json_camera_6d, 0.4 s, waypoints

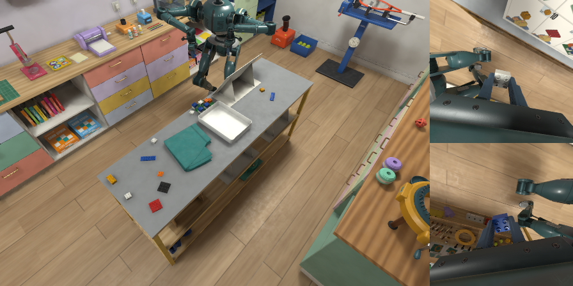R -191 -772 2101, 0 60 80, 19 -79 59, 30. L 121 -761 2012, -1 60 80, -49 69 -53, 30. Base. Camera 2114, 1 -60 -80
{"right": {"position": [-0.191, -0.772, 2.101], "rotation": [-0.981, -0.152, 0.119, 0.193, -0.785, 0.588], "gripper": 0.030}, "left": {"position": [0.121, -0.761, 2.012], "rotation": [0.869, 0.398, -0.294, -0.495, 0.691, -0.527], "gripper": 0.030}, "base": [0.000, 0.000, 0.000]}

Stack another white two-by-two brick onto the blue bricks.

{"right": {"position": [-0.190, -0.773, 2.101], "rotation": [-0.981, -0.152, 0.119, 0.193, -0.784, 0.589], "gripper": 0.021}, "left": {"position": [0.122, -0.761, 2.012], "rotation": [0.869, 0.398, -0.293, -0.495, 0.691, -0.527], "gripper": 0.022}, "base": [0.116, -0.029, 0.209]}
